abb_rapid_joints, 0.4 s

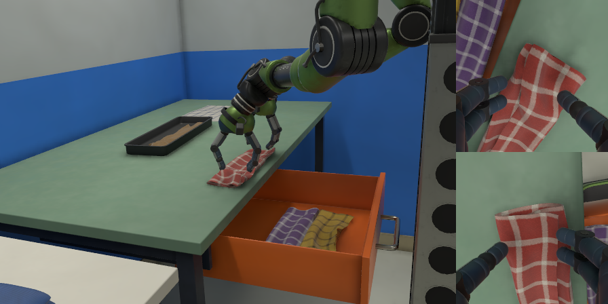R joints -2 -22 100 -9 -33 -167, 393 -221 845, 10 -1 -100, -99 8 -10, 52, tips 0 -35 146, 12 34 147, -12 34 147. L joints -47 -9 90 -43 -69 -99, 375 17 848, 6 0 -100, 93 37 6, 54, tips 0 36 145, 12 -35 147, -12 -35 146. Torso joints 789. Base. Camera -48 1023 1204, 39 -88 -28, -92 -39 -5
T_ROB_R: MoveAbsJ [-2.2,-22.1,99.9,-9.4,-32.7,-167.2], vmax, fine, tool0;
T_ROB_R: g_MoveTo 51.8;
T_ROB_R: Set_thumb [0.0,-34.8,145.7];
T_ROB_R: Set_index [11.5,34.1,146.7];
T_ROB_R: Set_middle [-11.5,34.1,146.5];
T_ROB_L: MoveAbsJ [-47.1,-8.5,90.1,-43.2,-68.7,-98.8], vmax, fine, tool0;
T_ROB_L: g_MoveTo 53.6;
T_ROB_L: Set_thumb [0.0,36.2,145.3];
T_ROB_L: Set_index [11.5,-34.5,146.7];
T_ROB_L: Set_middle [-11.5,-34.6,146.4];
Set_torso [788.8];
Set_base [0.0,0.0,0.0];

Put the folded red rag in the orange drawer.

T_ROB_R: MoveAbsJ [-2.4,-22.0,99.6,-8.3,-33.6,-168.6], vmax, fine, tool0;
T_ROB_R: g_MoveTo 52.1;
T_ROB_R: Set_thumb [0.0,-34.9,145.7];
T_ROB_R: Set_index [11.5,34.0,146.8];
T_ROB_R: Set_middle [-11.5,34.0,146.4];
T_ROB_L: MoveAbsJ [-45.4,-11.6,91.8,-40.9,-57.7,-111.4], vmax, fine, tool0;
T_ROB_L: Set_thumb [0.0,35.8,145.3];
T_ROB_L: Set_index [11.5,-34.3,146.8];
Set_base [0.0,-0.2,0.0];
